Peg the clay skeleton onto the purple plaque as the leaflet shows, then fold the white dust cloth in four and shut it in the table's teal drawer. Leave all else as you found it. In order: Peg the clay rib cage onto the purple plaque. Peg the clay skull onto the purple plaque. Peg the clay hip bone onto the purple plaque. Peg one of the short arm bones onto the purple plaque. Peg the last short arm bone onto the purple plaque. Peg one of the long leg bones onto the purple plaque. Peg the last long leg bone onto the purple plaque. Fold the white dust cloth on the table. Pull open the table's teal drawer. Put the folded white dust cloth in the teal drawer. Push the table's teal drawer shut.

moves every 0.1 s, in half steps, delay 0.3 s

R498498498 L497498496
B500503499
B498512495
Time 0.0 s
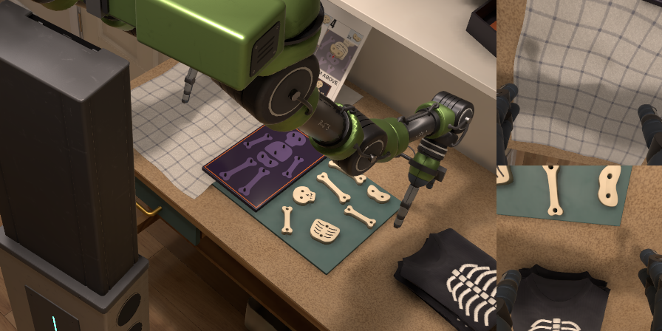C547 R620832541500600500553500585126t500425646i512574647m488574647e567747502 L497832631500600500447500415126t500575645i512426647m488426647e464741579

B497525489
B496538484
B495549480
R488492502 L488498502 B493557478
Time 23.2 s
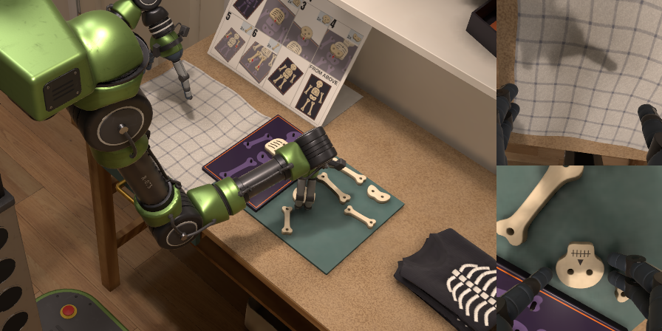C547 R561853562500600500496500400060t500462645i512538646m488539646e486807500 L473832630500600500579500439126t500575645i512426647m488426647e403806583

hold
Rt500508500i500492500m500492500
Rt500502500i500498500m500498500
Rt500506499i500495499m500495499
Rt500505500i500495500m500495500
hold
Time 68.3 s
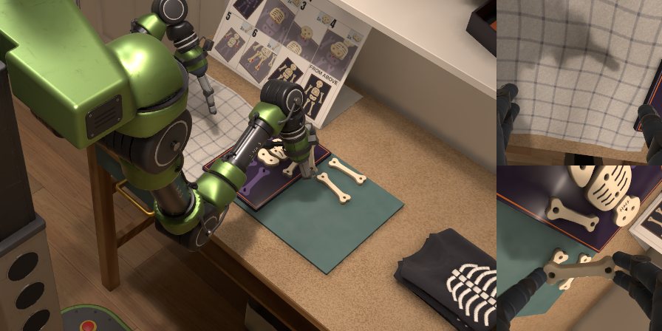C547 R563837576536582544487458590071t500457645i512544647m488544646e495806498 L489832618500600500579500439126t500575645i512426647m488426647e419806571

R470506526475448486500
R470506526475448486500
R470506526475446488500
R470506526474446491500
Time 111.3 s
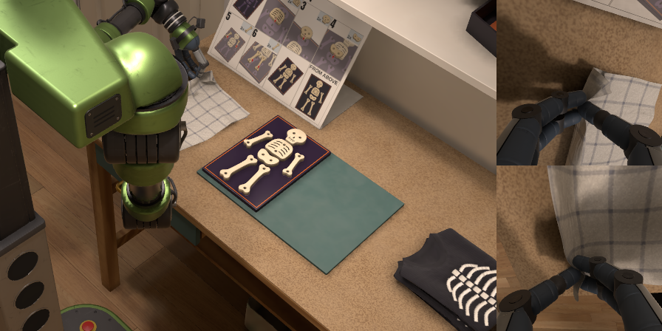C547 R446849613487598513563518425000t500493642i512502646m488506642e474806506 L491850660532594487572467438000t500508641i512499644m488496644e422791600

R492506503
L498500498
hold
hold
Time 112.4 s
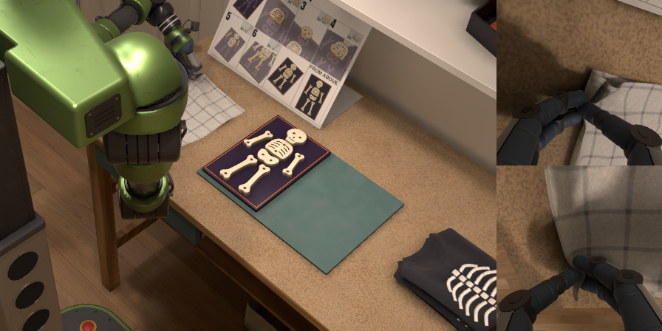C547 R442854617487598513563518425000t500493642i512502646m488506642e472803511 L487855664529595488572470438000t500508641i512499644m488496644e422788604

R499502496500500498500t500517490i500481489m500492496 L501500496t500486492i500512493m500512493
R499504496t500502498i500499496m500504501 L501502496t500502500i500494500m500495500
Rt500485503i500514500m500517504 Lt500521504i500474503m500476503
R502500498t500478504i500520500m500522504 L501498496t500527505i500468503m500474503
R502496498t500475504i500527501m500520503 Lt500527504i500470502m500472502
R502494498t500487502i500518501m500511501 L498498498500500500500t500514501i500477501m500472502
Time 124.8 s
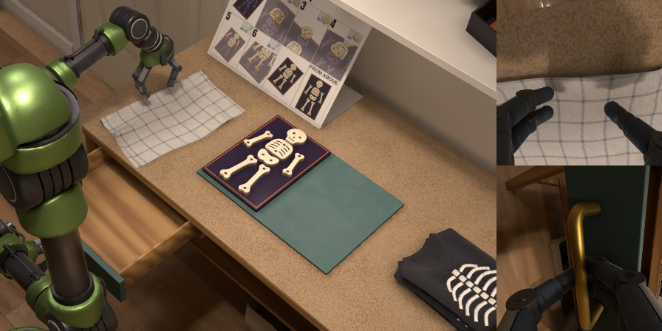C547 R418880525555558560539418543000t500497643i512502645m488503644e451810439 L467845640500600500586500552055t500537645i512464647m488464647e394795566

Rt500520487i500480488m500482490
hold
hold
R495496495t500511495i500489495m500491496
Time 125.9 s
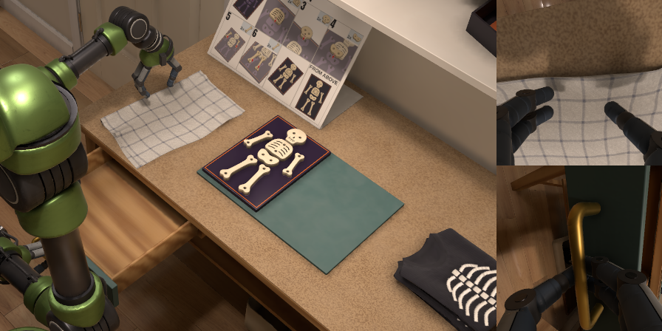C547 R415880522555559560540419543000t500494644i512504646m488505645e452810440 L467845639500600500586500552055t500537645i512464647m488464647e394795566

R479464475515498505500t500475502i500526501m500525502
R474444470513496506500m500517500
R479418475505492503500
R489396486496488499500t500496500i500505500
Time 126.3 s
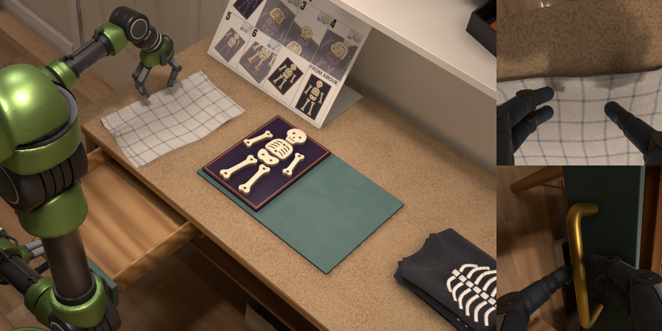C547 R415879522554558561541418541024t500479645i512518646m488521646e453810439 L467845639500600500586500552055t500537645i512464647m488464647e394795566

R502380500489480494500m500502500
R514378512484472493500
R532394531482464491500
R550418550482456491500
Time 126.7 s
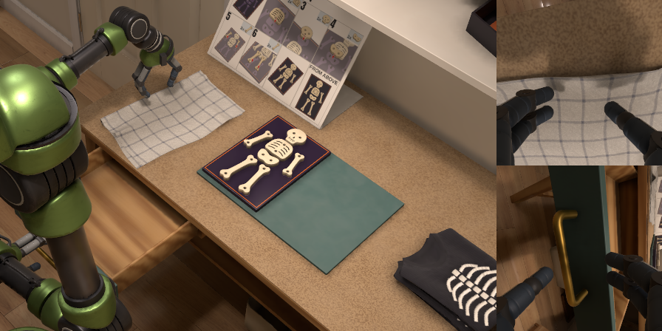C547 R411868518551556565541418539058t500462646i512537647m488537646e458809437 L467845639500600500586500552055t500537645i512464647m488464647e394795566

R565444565480452489500
R570460572479450488500
R573470576479448486500
R573474576480450481500
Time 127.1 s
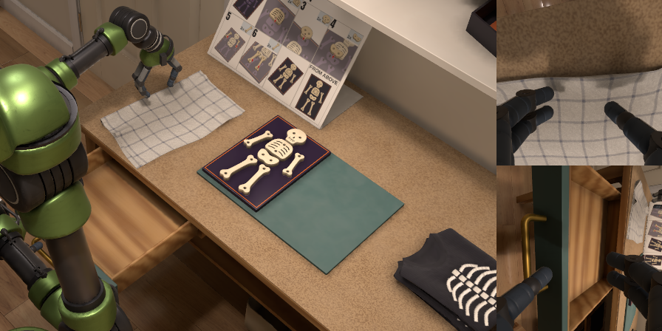C547 R415851522540561568529421553060t500461646i512538647m488538647e458808433 L467845639500600500586500552055t500537645i512464647m488464647e394795566

R573476576480450477500
R573476576479452473500
R573474578476454470500
R571474578475456466500
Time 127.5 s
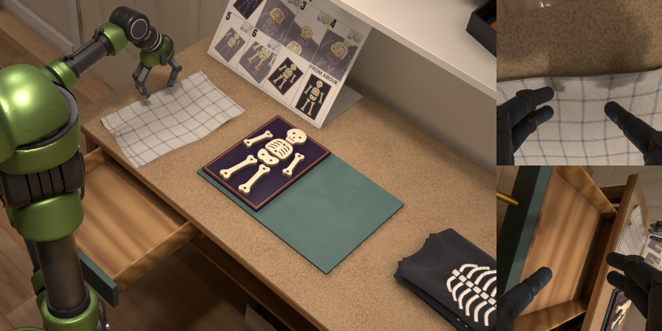C547 R426845534525567570507426567060t500461646i512538647m488538647e450809430 L467845639500600500586500552055t500537645i512464647m488464647e394795566

R571474576477458462500
R571476576478458459500
R569480577474458458500
R569482577470458459500
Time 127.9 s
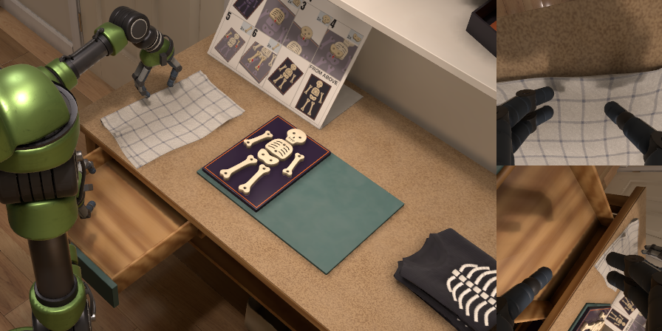C547 R438841547517572567477436574060t500461646i512538647m488538647e442811441 L467845639500600500586500552055t500537645i512464647m488464647e394795566

R569488575466456459500
R568492573465452464500
R566498571466448468500
R566500569469446473500
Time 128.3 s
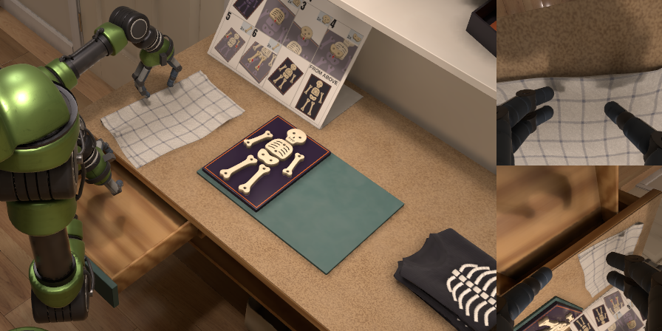C547 R449838560519577561448455572060t500461646i512538647m488538647e439812456 L467845639500600500586500552055t500537645i512464647m488464647e394795566

R563504566469444477500
R563506564470442483500
R562508562471440485500
R562508562471440487500
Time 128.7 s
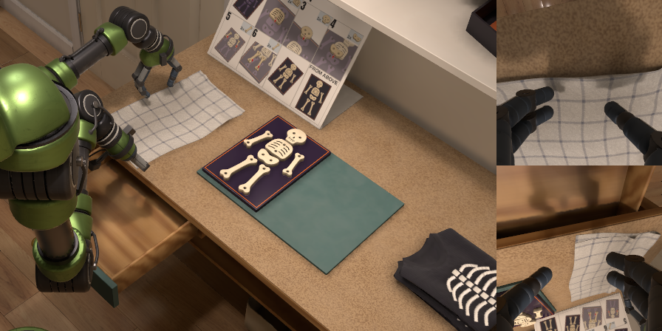C547 R460838572518584551423480560060t500461646i512538647m488538647e439810470 L467845640500600500586500552055t500537645i512464647m488464647e394795566

R560510562472440489500
R560510562472440489500
R560510562470440491500
R560510562470440491500
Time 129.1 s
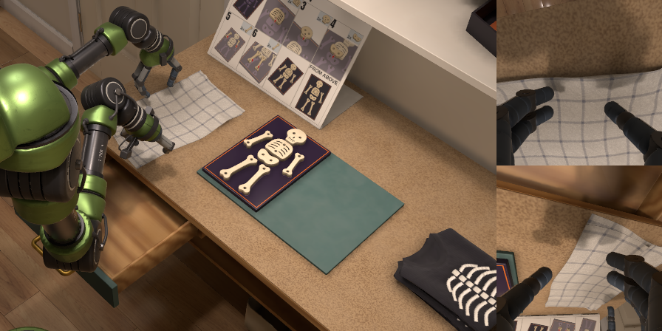C547 R470840582510591541406495534060t500461646i512538647m488538647e442807481 L467845640500600500586500552055t500537645i512464647m488464647e394795566

R560510562470440491500
R560510562470440491500
R558510562468440494500
R556510561470442493500
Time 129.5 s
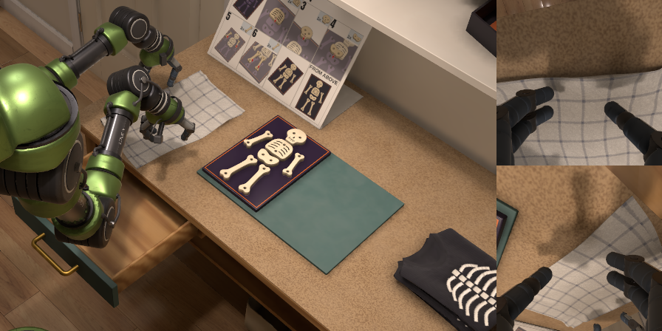C547 R479842593503596527400503501060t500461646i512538647m488538647e446802493 L467845640500600500586500552055t500537645i512464647m488464647e394795566

R548510550473450497500
R535508536477462498500
R522504520486478501500
hold
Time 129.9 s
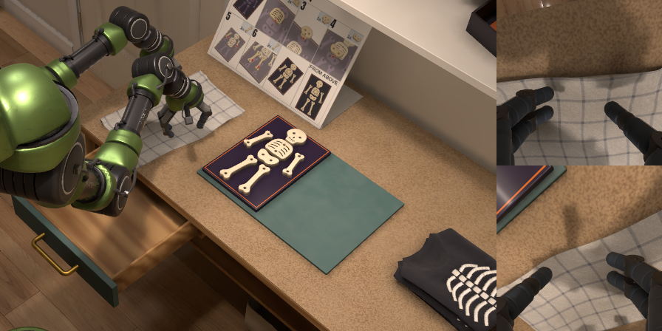C547 R488844603501599510406504467060t500461646i512538647m488538647e452792507 L467845640500600500586500552055t500537645i512464647m488464647e394796566

R502498500498496500500
R500498498
hold
hold
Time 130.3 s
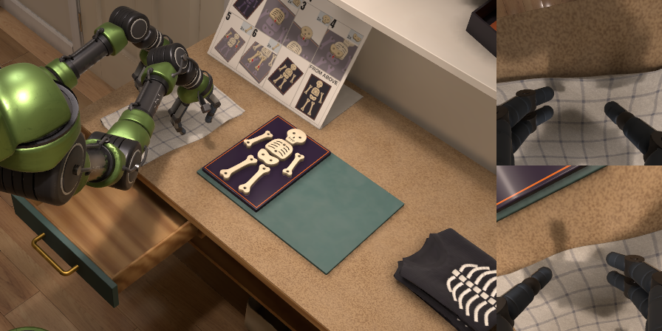C547 R493845608500600500412500452060t500461646i512538647m488538647e456785515 L467845640500600500586500552055t500537645i512464647m488464647e394796566

hold
R496508499500504500500
R492518501500506500500
R489536504500508500500
R489548504500510500500
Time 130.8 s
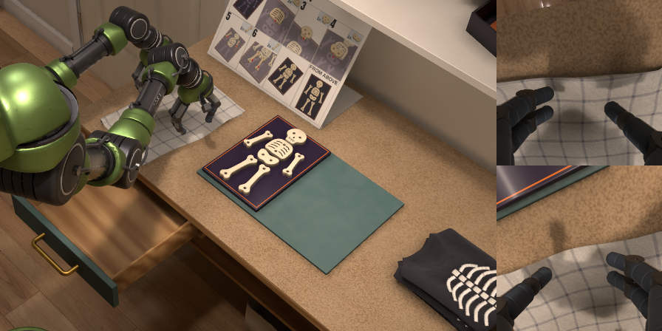C547 R493846608500600500413500451060t500461646i512538647m488538647e456784515 L467845640500600500586500552055t500537645i512464647m488464647e394796566

R491552504
R492544503
R488530510
R481516518
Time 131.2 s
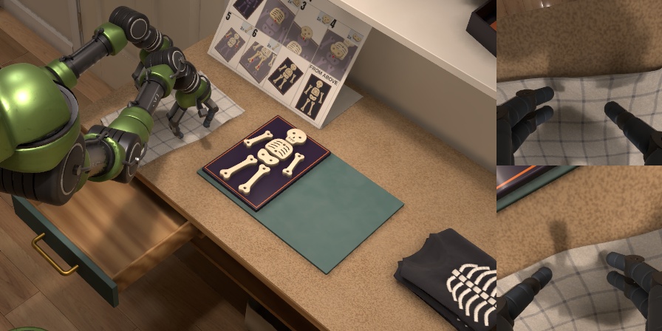C547 R491852609500600500411500455060t500461646i512538647m488538647e456783517 L467845640500600500586500552055t500537645i512464647m488464647e394796566

R474508525504500499500
R471504530506500499500
R473494527
R479482520i500502501
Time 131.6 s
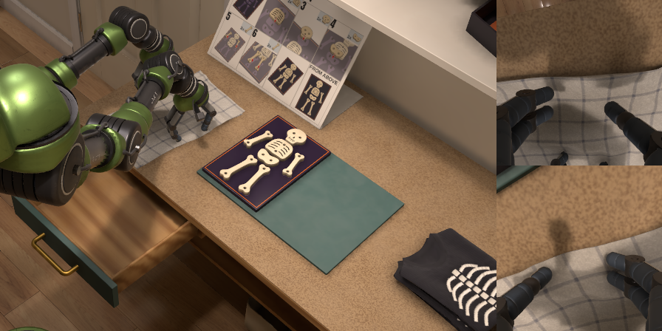C547 R490855611500600500410500456060t500461646i512537646m488538646e456778521 L467845639500600500586500552055t500537645i512464647m488464647e394795566

R489464506500500500500
R502450491498500500500
R517448472
R530458456
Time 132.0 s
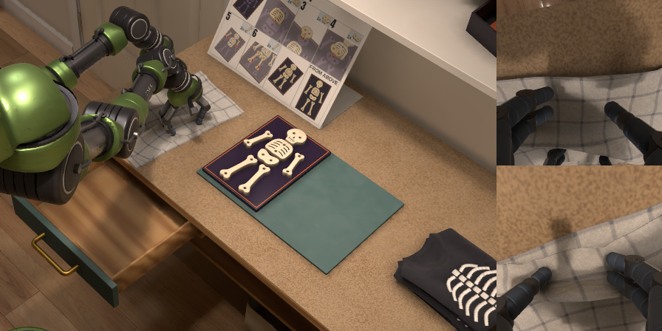C547 R486855616501600501410501456060t500461646i512538647m488538646e454774525 L467846640500600500586500552055t500537645i512464647m488464647e394795566

R532470453i500499500
R529480460
R518486474
R508492486498500500500
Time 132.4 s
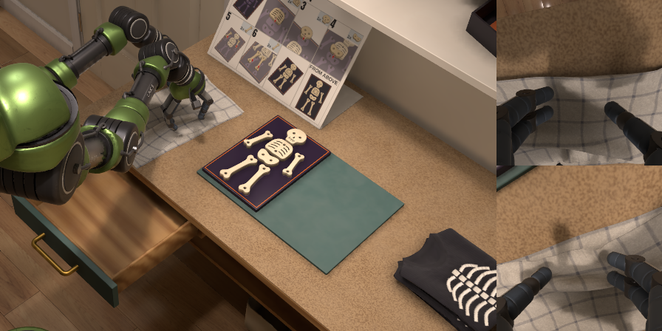C547 R489847612501600501410501456061t500461646i512539647m488538646e454779521 L467845640500600500586500552055t500537645i512464647m488464647e394796566

hold
hold
hold
R498508500500498500500 L496506499
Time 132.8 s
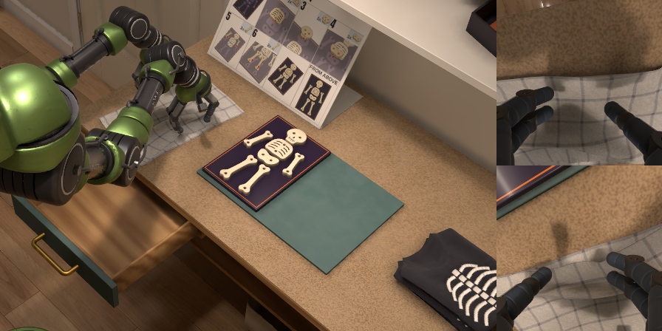C547 R492845608500600500410500456060t500461646i512538647m488538646e455784516 L467845640500600500586500552055t500537645i512464647m488464647e394796566

R496518503500494500500 L494518501500502502500
R491536508500488500500 L489536504500506502500
R490548510500484502500 L487548506502508502500
R491550508 L489550506
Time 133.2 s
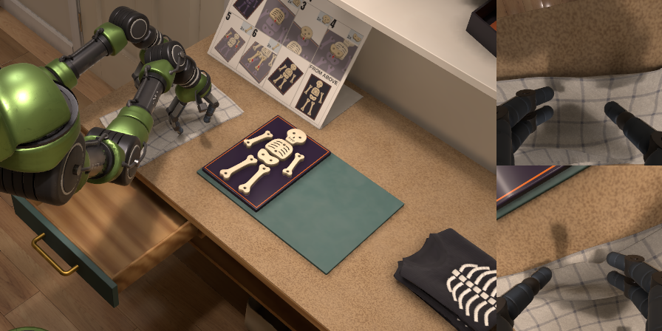C547 R492846608500600500410500456060t500461646i512538647m488538646e455783517 L467846640500600500586500552055t500537645i512464647m488464647e394796566

R494542503 L492544501
R498528498502498500500 L498530498
R499516496 L500518498
R499508496
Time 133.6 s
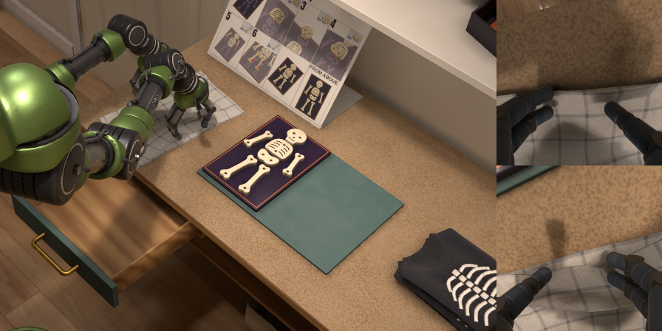C547 R490853610499600499414499449060t500461646i512538647m488538646e455782518 L465853641499600500587500549055t500537645i512464647m488464647e393796566

hold
hold
Ri500501500
Lm500501501
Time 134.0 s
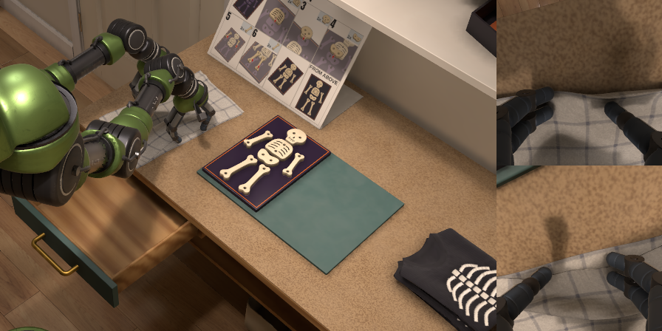C547 R490856610500600500414500449060t500460646i512538647m488538646e456781519 L465855641500600501587500549055t500537645i512464647m488464646e393795566

hold
R499506496t500505500i500495500m500495501 Lt500495501i500505500m500505501
L499506496t500495500
R499504496 Li500505500m500505500
Rt500505500i500495500m500495500 Lt500495500i500505500
Rt500505500i500495500m500495500 L499506496t500495500i500505500m500505500
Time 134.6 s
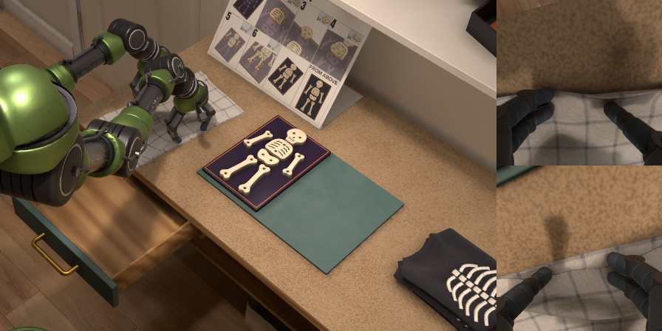C547 R490856610499600500414499449059t500462646i512537647m488538646e456780519 L465855641499600501587500549054t500535646i512466647m488464647e394795567

Rt500505500i500495500 Lt500495500i500505500m500501500
Rt500505500i500495500m500495500 Lt500495500i500505500
Rt500506500i500495500 Lt500495500i500506500
Rt500506500i500495500m500499500 Lt500495500i500505500
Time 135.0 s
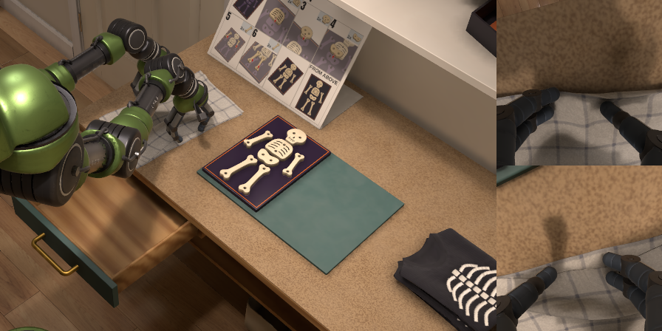C547 R490856610499600500414499449051t500467646i512533647m488537647e456781519 L465855641500600501587500549046t500531646i512471647m488465647e393795567

Rt500506500i500494500 Lt500494500i500506500m500501500
Rt500506500 Li500506500
R502502498t500506499i500499499 Lt500494499i500506499
Rt500506499 Lt500494499i500507499
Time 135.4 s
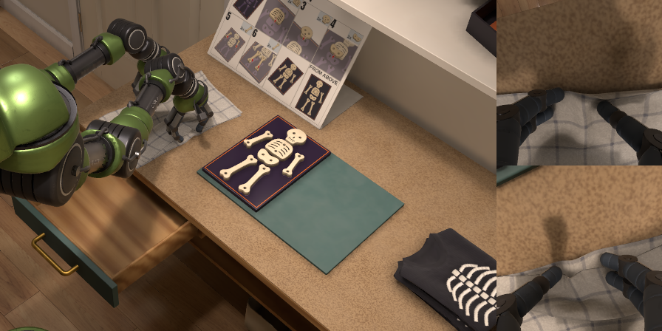C547 R490856610499600500414499449044t500473646i512531647m488537646e456781519 L465855641500600501587500549041t500528646i512476647m488464646e393795566

R502504498t500506499 Lt500494500i500502499m500499500
Rt500505500m500500501
Rt500504500 L500504498t500495500
Rt500504500 Lt500494500
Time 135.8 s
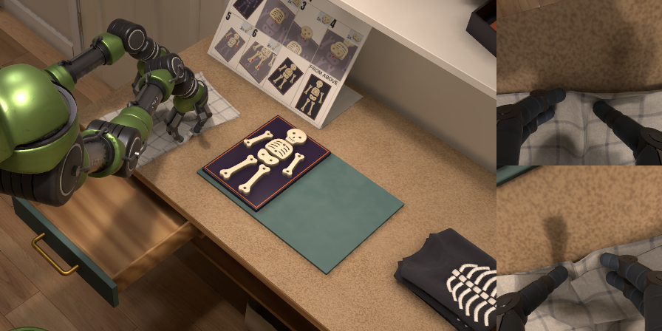C547 R490856610499600500414499449037t500480645i512531646m488537646e456781519 L465855641500600501587500549035t500523645i512477647m488466646e393796566

Rt500504500 L497506496498500500500
Rt500504500 Lt500489496i500509498m500509499
Rt500504500 Lt500479490i500518494m500518497
R499506496t500504500 Lt500472485i500525491m500525494
Rt500504500 Lm500522494
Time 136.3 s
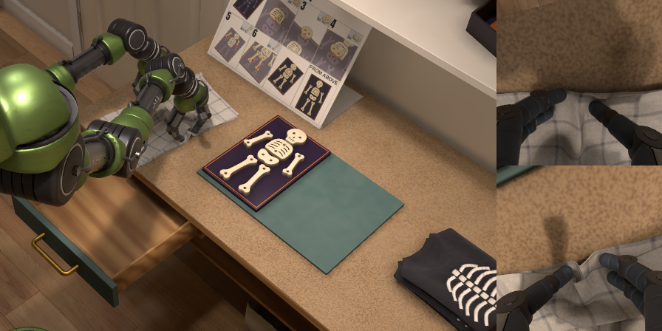C547 R490856610499600500414499449032t500485645i512530646m488538647e456781519 L465855641500600501587499549031t500519646i512478647m488464646e393796566

Rt500504500 Lt500487493i500516494m500516495
R499504496t500504500 L500502498t500489495i500517494m500509498
Rt500505500 L500504498t500488495m500509498
Rt500505500 Lt500487494i500518493m500509498
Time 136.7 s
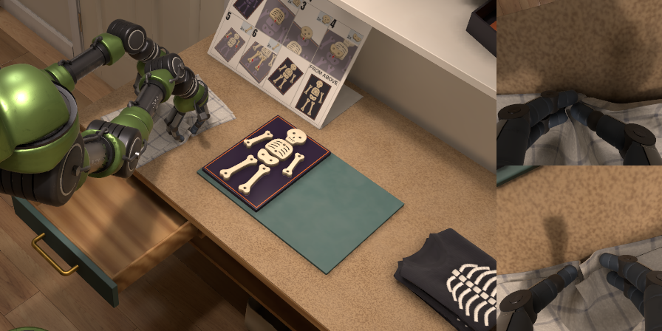C547 R490856610499600500414499449027t500490645i512530646m488538647e456781519 L465856641500600500587500549000t500499637i512490643m488484642e393795566

Rt500505500 Lt500486493i500519492m500510497
Rt500504498i500497500m500496500 L500506498i500520491m500511496
Rt500514492i500487498m500486498 Lt500485491
Rt500522485i500479494m500477495 Li500521491
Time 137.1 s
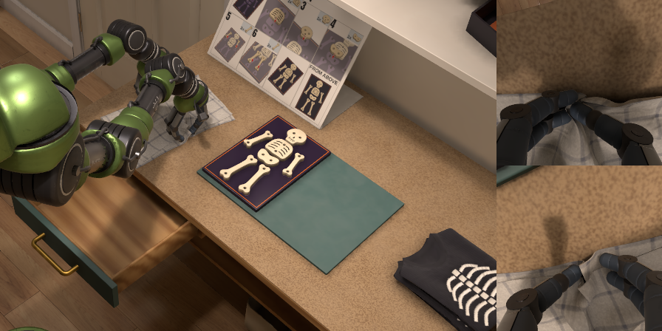C547 R490856610499600500414499449022t500495645i512530646m488537647e456781519 L465856641500600500587500549000t500499639i512490644m488486643e393795566

Rt500522484i500478493m500474494
Rt500516489i500483494m500480495
R502502498t500514491i500483495 Lm500511496
hold
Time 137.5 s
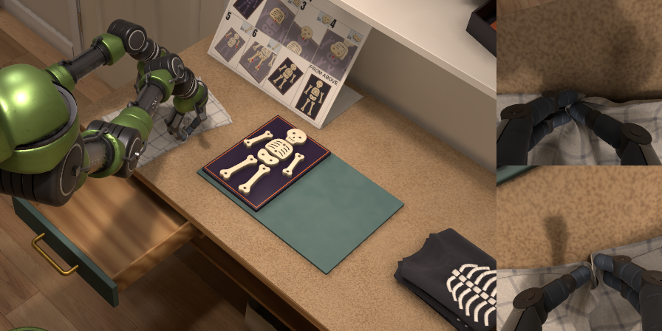C547 R490856610499600500414499449001t500507639i512521645m488529645e456781519 L465856641500600500587500549000t500499639i512490645m488486643e393795567

Rt500514491
Ri500482494 Lt500484491
Rm500483496
Rm500483495 Lm500512495
R502502498m500482495 L500504498t500484490i500522490
R502494498i500481493 L498498498
R502484498 L498488498
R502466498 L498470498
R499448496 L500450498
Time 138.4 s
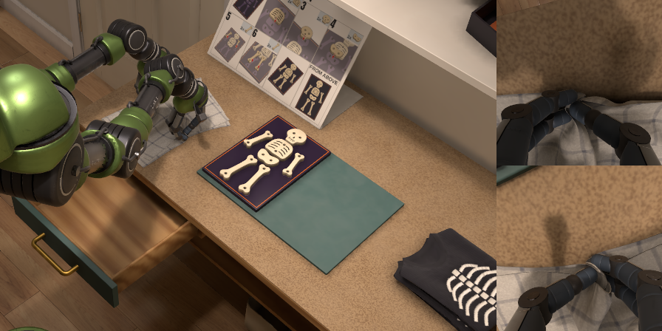C547 R490856610499600500414499449000t500510638i512521645m488525645e456781519 L465856641500600500587500549000t500499640i512490645m488486644e393795567

R499436496 L499436496m500512495
R499434494 L499432496
R499442496 L499442496
R499458496 L500458498
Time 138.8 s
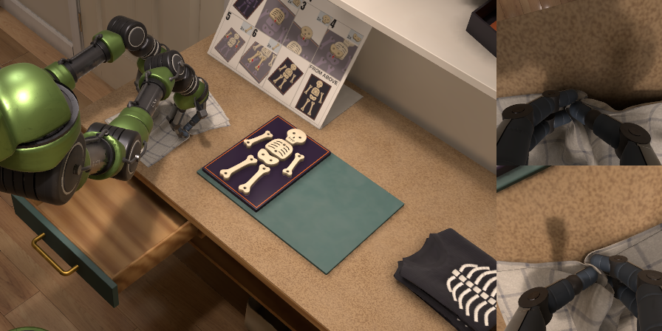C547 R490852611500600500414500449000t500510638i512520645m488523645e455782518 L465853641500600500587500549000t500499640i512490646m488487644e393796566

R500474498 L500474498
hold
hold
hold
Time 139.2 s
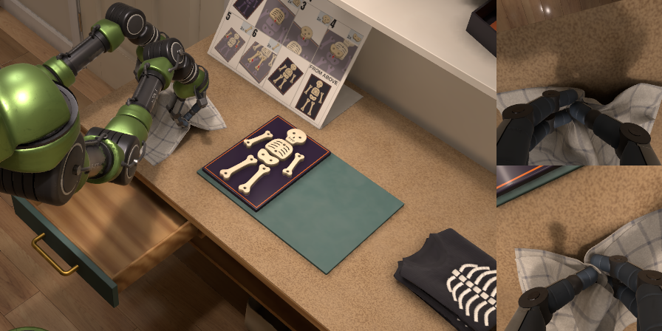C547 R490843610500600500414500449000t500510638i512520645m488523645e455783517 L465843641500600500587500549000t500499640i512490646m488487644e393796566

hold
hold
hold
R501486496 L497488494
R501468496500498500500 L493472493500502500500
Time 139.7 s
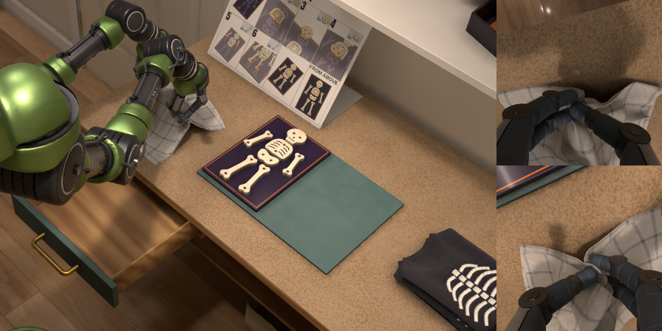C547 R490841610500600500414500449000t500510638i512520645m488523645e455783517 L465842641500600500587500549000t500499640i512490646m488487644e393795567

R499438494 L488442488500504500500
R497412492 L483414485500506500500
R496392491500498500500 L482392481500506500500
R494386487500496500500 L480384477500506500500t500483490
R489388476 L476386468500508500500
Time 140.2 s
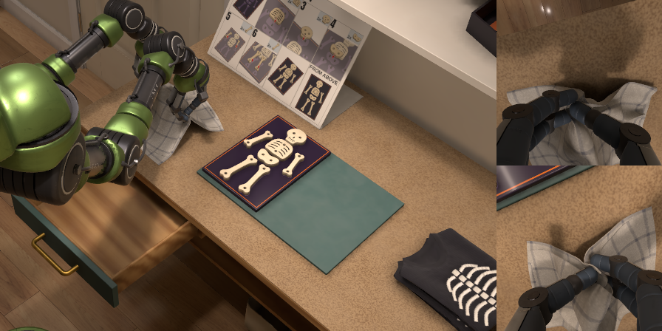C547 R490838610500600500414500448000t500510638i512520645m488523645e455784517 L464838640500600500588500548000t500499640i512490646m488487644e393796566

R485396460 L471396454500510500500
R478424435500498500500 L467422431500516500500t500483489i500523489
R471452410 L463450409498520500500m500513495
R466480394 L460476392498522500500
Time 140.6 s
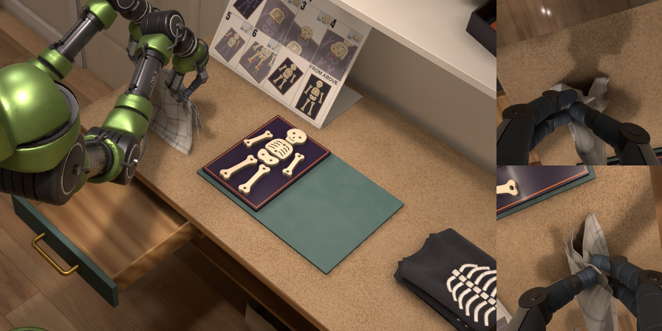C547 R489820609500600500415500447000t500510638i512520645m488523645e455783517 L461821637500600500589500545000t500498640i512490646m488487644e393796567

R463494387 L461492385498524502500
R462502385 L460502381500524502500
R462506385 L460504383500526502500
R462506385 L460506383498526500500
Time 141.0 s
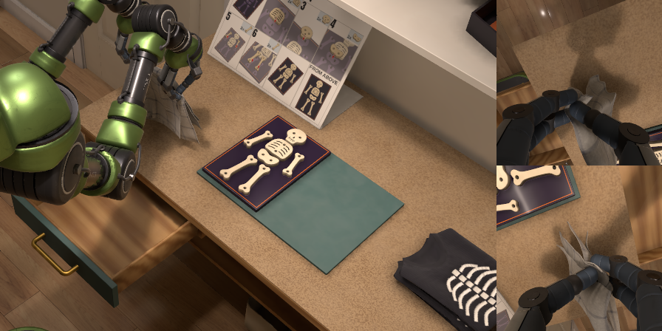C547 R485811597500600501416501446000t500510638i512520645m488523645e453790510 L455811625501600500593499536000t500498640i512490646m488487644e390799562

R463510387 L459508386498524500500
R467526398 L461518389498524500500
R471544412 L465534401500520500500
R481566439500500498500 L474556425500516500500
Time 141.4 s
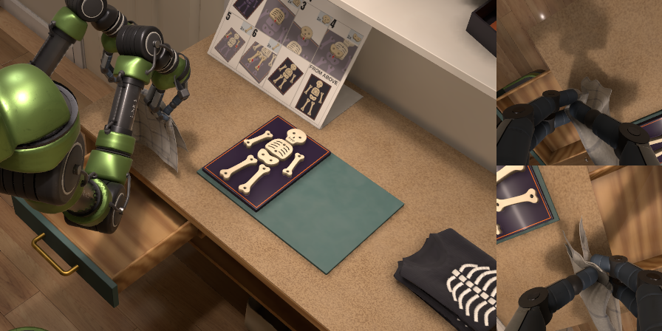C547 R480811579500600501416501446000t500510638i512520645m488523645e449800496 L449811607500600501597500523000t500498640i512490646m488487644e383805551

R487580462 L483576450502510498500i500523489
R493590483502500498500 L489590476
R496594491502500498500 L494594487502502498500
R492592489504500497500 L492594491
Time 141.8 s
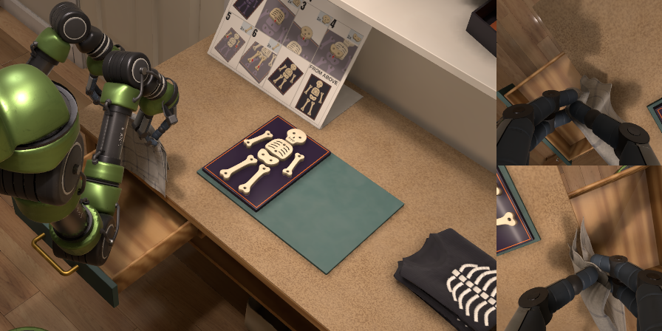C547 R475817564500600501416501446000t500510638i512520645m488523645e446806482 L444816590500600501599499511000t500498640i512490646m488487644e374810540

R485590483 L487592486504500497500
R475584472504500497500 L477588474
R467578463504500497500 L469582465503500495500
R462576458504500497500 L462578458503500495500
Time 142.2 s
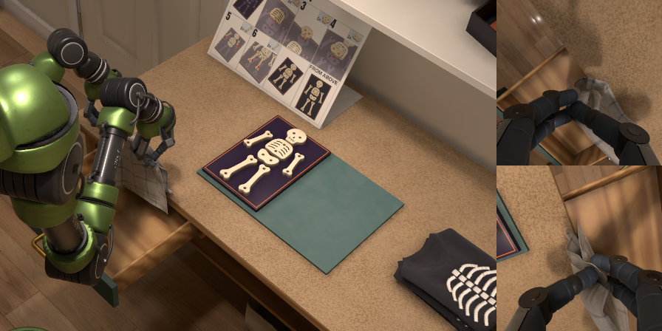C547 R474832562502600501416502446000t500510638i512520645m488523645e444809473 L442831587501600501600498509000t500499640i512490646m488487644e366811532

R459574457504500497500 L459576457
R459574457504500497500 L459576455504500497500
R459574457504500497500 L459576457504500497500
R461572456504500497500 L459576455504500497500
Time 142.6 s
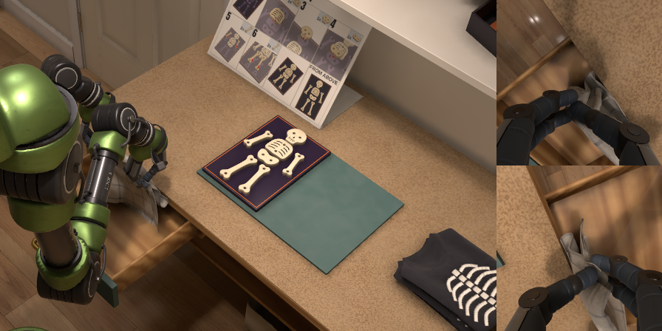C547 R470845557503600503416504446000t500510638i512520645m488523645e441811463 L439845583503600503600497509000t500499640i512490646m488487644e357812524

R461570456504500497500 L457572455504500497500
R461564456 L457568455504500497500
R459560457 L457562455
R459556457502500498500 L459558457502500498500
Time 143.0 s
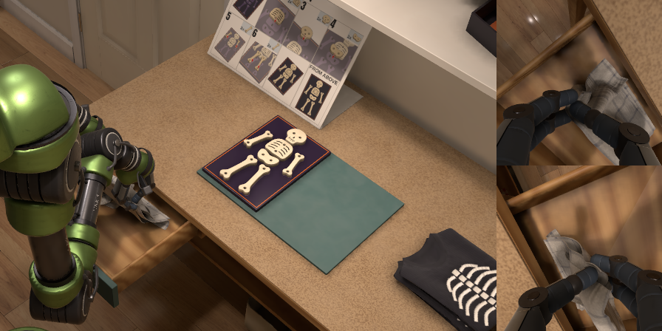C547 R463857550505600505416506447000t500510638i512520645m488523645e440812453 L432857576504600505599495509000t500498640i512490646m488487644e347810516

R459554457 L459554457502500498500
R461552456 L459554457
R462548458502500500500 L460552459502500498500
R469540465 L467542465
